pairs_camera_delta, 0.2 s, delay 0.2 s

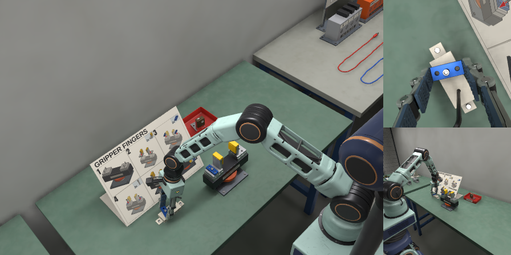R -100 318 1599, -16 76 63, -48 -62 62, 49. Base. Camera 1426, -6 -68 -73

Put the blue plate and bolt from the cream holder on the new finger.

position x=-4 y=-41 z=-45 grip=-9
